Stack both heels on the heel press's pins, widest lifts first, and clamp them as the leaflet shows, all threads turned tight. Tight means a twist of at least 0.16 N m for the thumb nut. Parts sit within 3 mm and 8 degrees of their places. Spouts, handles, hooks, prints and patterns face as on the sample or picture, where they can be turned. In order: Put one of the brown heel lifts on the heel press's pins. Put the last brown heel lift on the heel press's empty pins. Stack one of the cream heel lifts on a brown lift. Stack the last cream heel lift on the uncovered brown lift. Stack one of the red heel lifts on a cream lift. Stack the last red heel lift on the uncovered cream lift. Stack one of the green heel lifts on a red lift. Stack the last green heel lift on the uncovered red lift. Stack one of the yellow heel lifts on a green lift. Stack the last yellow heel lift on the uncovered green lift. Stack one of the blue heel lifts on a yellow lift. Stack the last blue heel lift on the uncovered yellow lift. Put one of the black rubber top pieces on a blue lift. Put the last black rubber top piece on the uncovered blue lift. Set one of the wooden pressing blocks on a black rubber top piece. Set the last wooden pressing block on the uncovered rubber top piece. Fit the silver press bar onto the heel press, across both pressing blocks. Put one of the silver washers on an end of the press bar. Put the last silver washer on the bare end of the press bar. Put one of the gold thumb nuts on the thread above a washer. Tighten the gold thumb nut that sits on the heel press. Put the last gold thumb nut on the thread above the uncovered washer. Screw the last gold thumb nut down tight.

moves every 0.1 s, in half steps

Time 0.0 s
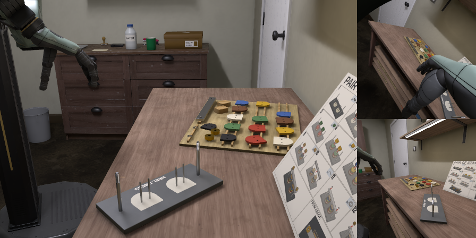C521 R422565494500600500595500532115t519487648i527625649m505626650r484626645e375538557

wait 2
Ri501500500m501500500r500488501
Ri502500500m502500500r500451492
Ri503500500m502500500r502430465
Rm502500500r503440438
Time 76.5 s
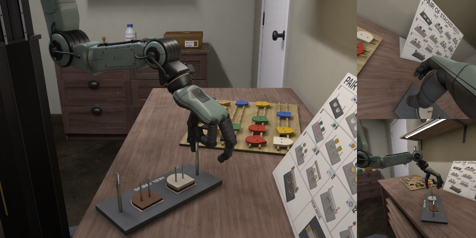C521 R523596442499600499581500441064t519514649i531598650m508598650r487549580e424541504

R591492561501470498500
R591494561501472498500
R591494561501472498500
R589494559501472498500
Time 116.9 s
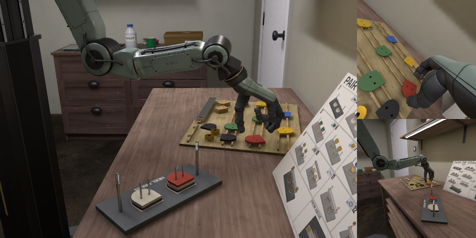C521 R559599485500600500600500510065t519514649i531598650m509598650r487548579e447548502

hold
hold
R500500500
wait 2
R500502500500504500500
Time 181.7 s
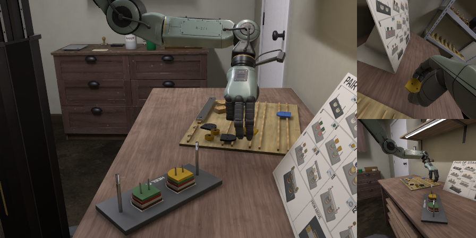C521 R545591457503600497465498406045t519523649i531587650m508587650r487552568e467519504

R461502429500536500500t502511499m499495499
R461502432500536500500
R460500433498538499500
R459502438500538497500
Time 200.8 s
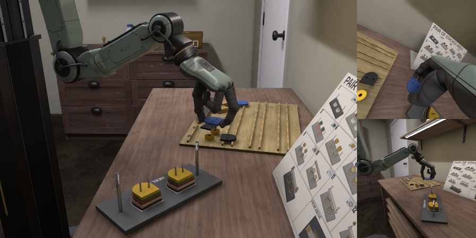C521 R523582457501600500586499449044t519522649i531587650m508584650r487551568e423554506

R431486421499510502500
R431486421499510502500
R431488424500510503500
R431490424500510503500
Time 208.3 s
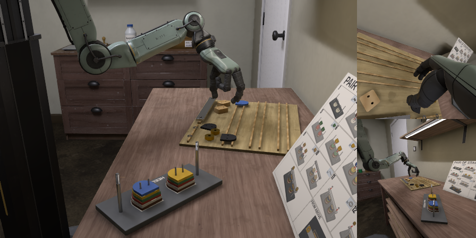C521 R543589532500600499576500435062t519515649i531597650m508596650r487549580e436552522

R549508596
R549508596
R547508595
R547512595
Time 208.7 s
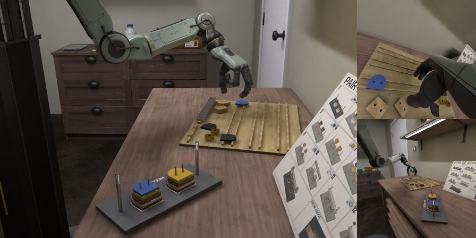C521 R554591554500600499576499435062t519515649i531597650m508596650r487549580e449546532

R547516592
R544520586
R537524573
R528526553
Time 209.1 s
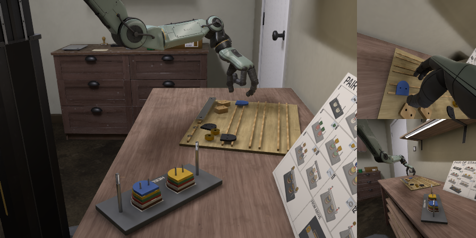C521 R563596572500600499576499435062t519515649i531597650m508596650r487549580e462536544

R515522532
R507518514
R503512503
R503506500
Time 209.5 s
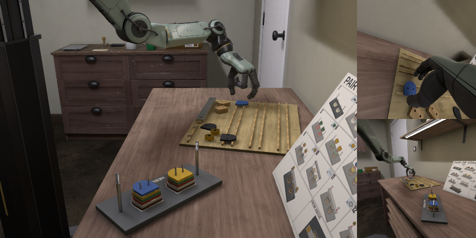C521 R564600575500600499576499435062t519515649i531597650m508596650r487549580e465532548

R502502501
hold
hold
hold
hold
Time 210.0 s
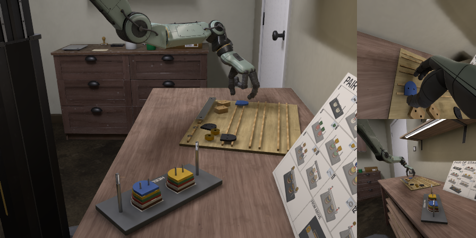C521 R564600575500600500576499435062t519515649i531597650m508596650r487549580e465532548

R498512496500498500500t500502500i500499500m500499500
R498522493t501506499i500497499m500497499r500500498
R500528494t500502500i500499500m500499500r500499500
R501526498
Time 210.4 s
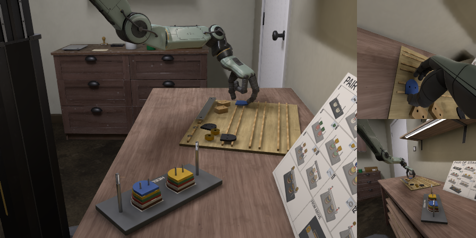C521 R564605574500600499577500436057t520519649i531595650m508595650r487548579e465532547

R500524500t500498500r500500501
R500518500
R500510500
hold
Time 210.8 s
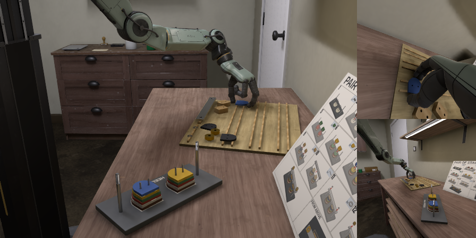C521 R564608575500600499577500436059t520517648i531596650m508595650r487549580e466532548

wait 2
Rt500502500i500498500m500498500
Rt500505500i500495500m500495500
Ri500495500m500495500
Rt500504500i500494500m500495500
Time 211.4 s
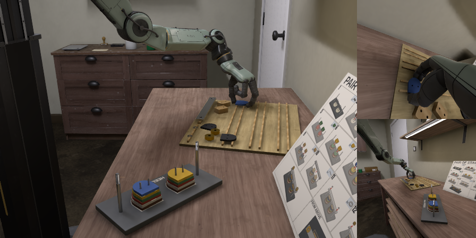C521 R564608574500600500577499436050t520521649i531591650m508590650r487549580e466532548

Rt500504500i500494500m500495500
Ri500494500m500495500
Rt500499500i500499500m500494500
Rt500503499i500498499m500499499
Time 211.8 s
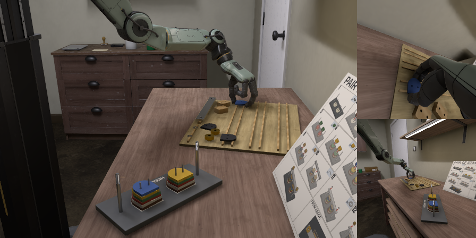C521 R564608574500600500577499436046t520521649i531587651m508585650r487549580e466532548

Rt500508499i500496499m500498499r500500497
Rt501512499i500495499m500498499r500500496
Rt501510499m500497499
Rt501510499i499493499m500495499r500500497
Ri499492499r500500497
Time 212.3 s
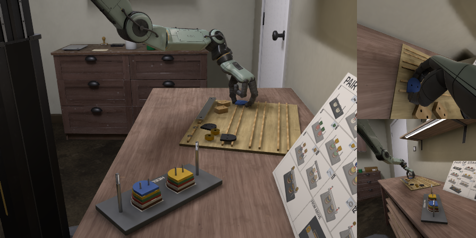C521 R564608574500600500577499436043t520524649i531587650m508586650r487549575e466532548

Rr500500497
Rt501511498i499493499r500501497
Rr500501497
R500490500e498492499
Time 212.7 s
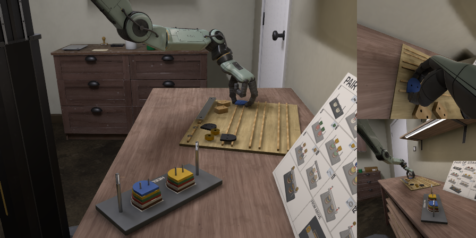C521 R564608574500600500577499436043t520524649i531586650m508585650r487549571e466532548

R500474500r500501497e498476499
R500460500e498464499
R498452499e497464497
R498454499r500501498e497464497
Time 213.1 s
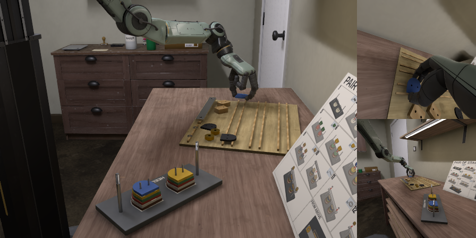C521 R564600574500600500577499436043t520524649i531586650m508585650r487550569e466525547

R500460500e498462499
R500464500e500462500
R500466500e500462500
R500474500e503460500
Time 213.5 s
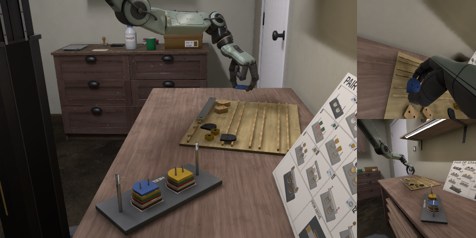C521 R564591574500600500577499436043t520524649i531586650m508585650r487551567e466517547

R500488500e503470500
hold
hold
hold
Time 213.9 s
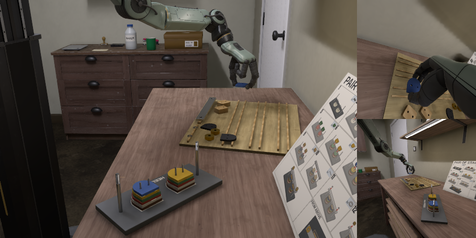C521 R564590574500600500577499436043t520524649i531586650m508585650r487551567e466513548

hold
R491496489500498500500
R482492479500496500500
R469492465500496500500
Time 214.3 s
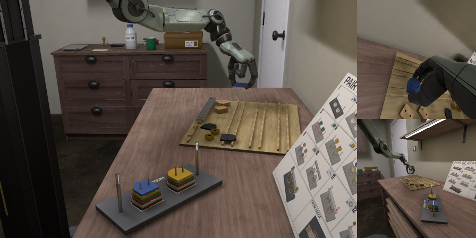C521 R562589572500600500578499437043t520524649i531586650m508585650r487551567e463516545

R459494453500494500500
R449496440500490500500
R444496430500488500500
R441496422498486499500
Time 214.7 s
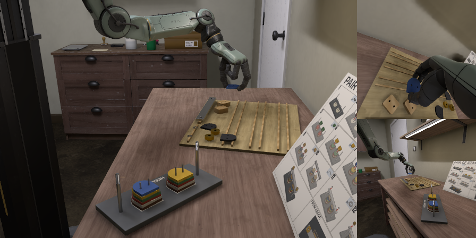C521 R552588559501600500582499443043t520524649i531586650m508585650r487551567e448527534

R438496416498482499500
R439496415497480500500
R440496413497480500500
R442498412499478502500
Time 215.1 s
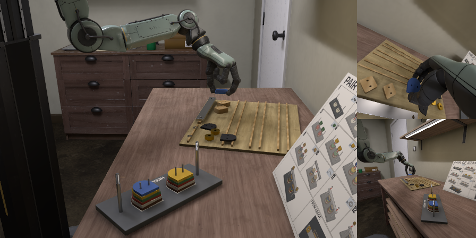C521 R539586540502600499589498455043t520524649i531586650m508585650r487551567e428535521

R443498410498476499500
R446498410498476499500
R449498410497474500500
R453496411497474500500
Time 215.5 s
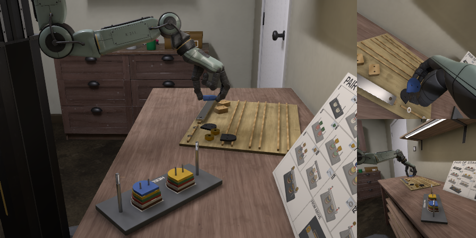C521 R527586520502600498597497474043t520524649i531586650m508585650r487551567e410537514

R457496415497474500500
R461498420497474500500
R465498422497474500500
R466498423497472500500
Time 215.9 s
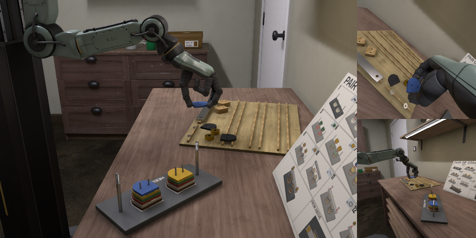C521 R518585502503600498600497494043t520524649i531586650m508585650r487551567e401536515

R469496423497470500500
R472498422496470502500
R473498421496470502500
R473496418496466502500
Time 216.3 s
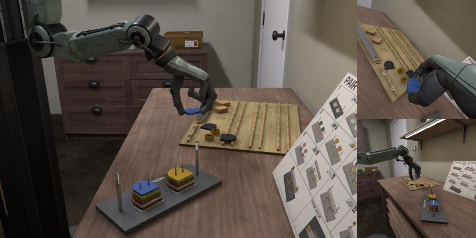C521 R511584484504600497598496517043t520524649i531586650m508585650r487551567e405537516

R475498419496464502500t502511499
R479498423496464502500
R482498429497464503500
R484496433497464503500
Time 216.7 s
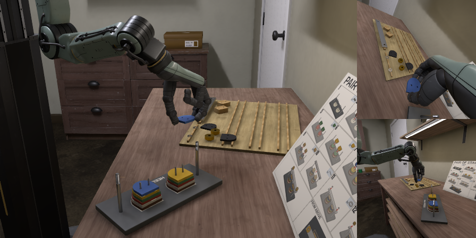C521 R507584467505600496590497544043t520523649i531586650m508585650r487551567e416537509

R486498437497464503500
R490500441497464503500
R491500444497464503500
R492500448497464503500
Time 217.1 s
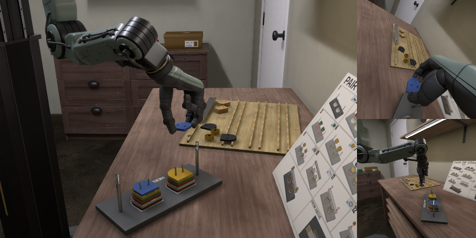C521 R504584453506600496574498567043t520523649i531586650m508585650r487551567e426534496

R493500454497464503500
R494500455497464503500
R496502459496464502500
R496504462496464502500
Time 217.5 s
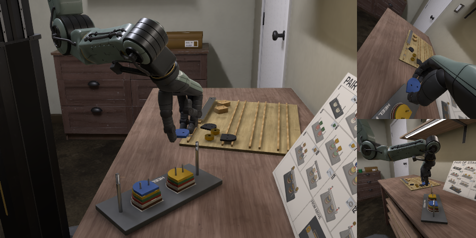C521 R503584443506600496552501586043t520523649i531586650m508585650r487551567e434529484

R496506465497466503500
R498506466497466503500
R498506469497464503500
R498506472497464503500
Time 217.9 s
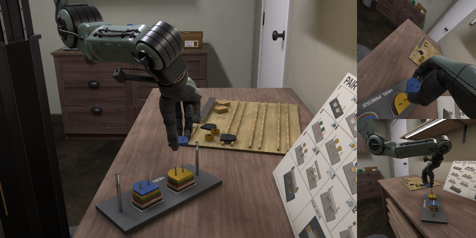C521 R502586436506600496526503596043t520523649i531586650m508585650r487551567e442523474

R498508475496464502500
R498510477496464502500
R500512479497464503500
R500512482497466503500
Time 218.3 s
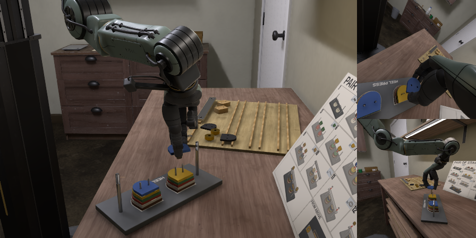C521 R502588430506600495498505600043t520523649i531586650m508585650r487551567e449516467

R500512484497466503500
R501514487499466502500t500511498m500497500
R501514490497470500500
R500514494496476502500
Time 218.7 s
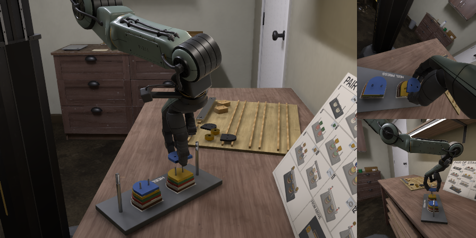C521 R502591427506600495473506596043t520524649i531587650m508585650r487551567e456511463

R498512499499482502500
R500508500499488502500
R500504500499494502500
R500502500500498500500
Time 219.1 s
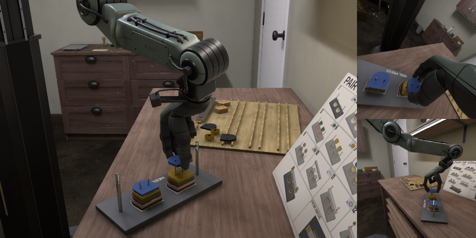C521 R502593427505600495463507593043t520524649i531587650m508585651r487551567e458509463

R501500498500498500500
R500500500
hold
hold
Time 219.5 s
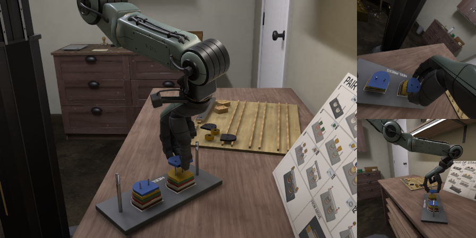C521 R502593427505600495462507592043t520524649i531587650m508585651r487551567e459508462

hold
R499502502500498500500
R497506503
R498508506500498500500
R499510504500496500500
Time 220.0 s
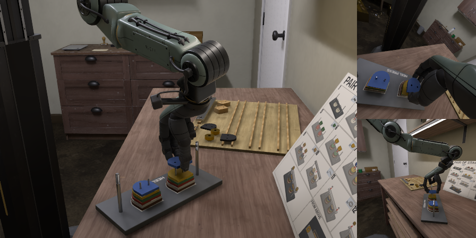C521 R501594427506600495461507592043t520524649i531587650m508585651r487551567e458509463

R499512502
R500514500
R500514500
R500514500
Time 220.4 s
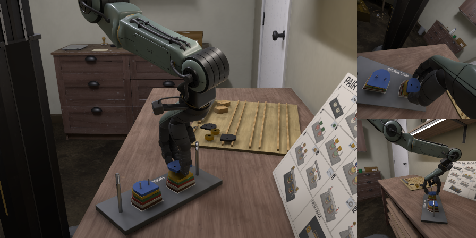C521 R501598428506600495460507591043t520524649i531586650m508585651r487551567e460507462

R500516500
R499514502
R499508502
hold
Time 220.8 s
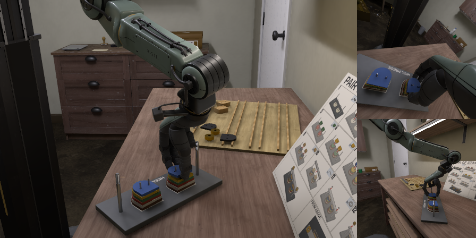C521 R501600428506600495460507591043t520523649i531586650m508585651r487551567e461506461

hold
Rt501508499i499495499m500497499
R500500500t500503500i500498500m500499500
Rt500499500i500501500m500501500
hold
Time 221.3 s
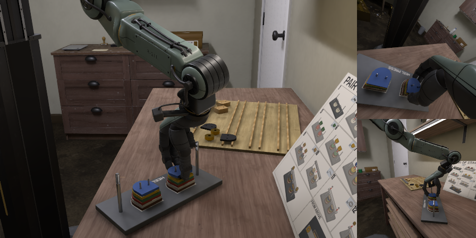C521 R501600428506600495460507591045t519522649i531587650m508585651r487551567e461505461

Ri500501500m500501500
Rt500499500i500501500m500501500
Rt500497500i500503500m500503500
Rt500494500i500507500m500508500r500499504
Rt500496500i500505500r500497507
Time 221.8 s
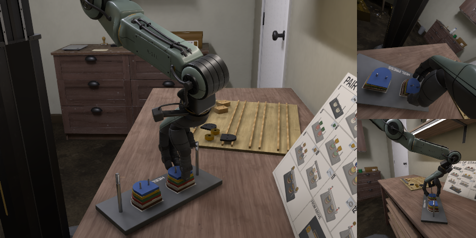C521 R501600428506600495460507591052t519519649i531591650m508590651r487551568e461505461

Rt500499500r500497508
Rm500501499r500499507
Rr500500505
R500498500t500501500r500500504
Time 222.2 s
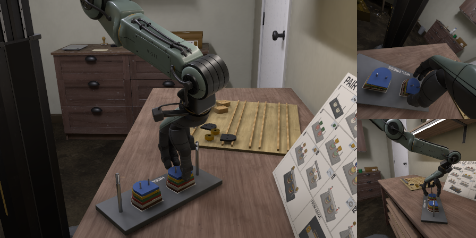C521 R501600428506600495460507591057t519518649i531594650m508594650r487548577e461505461

R500486500
R500474500
R499466502500502500500
R499464502500506500500
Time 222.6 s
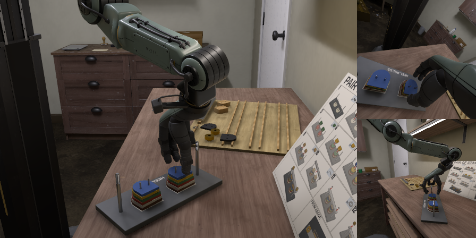C521 R501595428506600495460507591056t519518649i531594650m508594650r487548579e458509463

R500476500500512500500
R500490500501520498500
R500494500501526498500
R500494500503532500500
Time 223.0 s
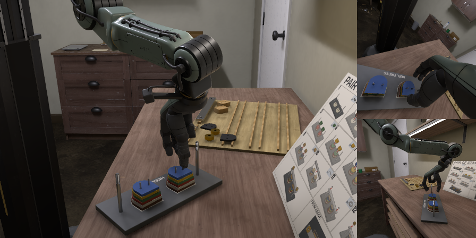C521 R501592428506600494474507596056t519518649i531594650m508594650r487548579e455512464

R500492503504536498500
R500490503503536497500
R500490506501536498500
R502488507503536500500
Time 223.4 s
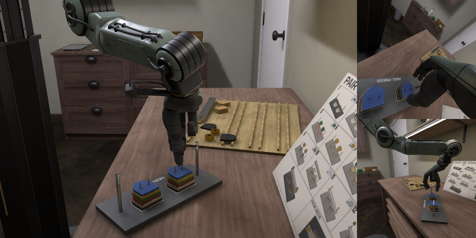C521 R501589428505600495502505600056t519518649i531594650m508594650r487548579e449516466

R503486508503532500500
R504482511503526500500
R505478518503524500500
R507476522504524501500
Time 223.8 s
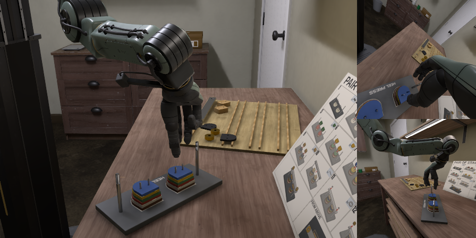C521 R502585431504600496524503597056t519518649i531594650m508594650r487548579e445520470

R506478521504526501500
R505482515504530501500
R505488512504534501500
R504490511503536500500
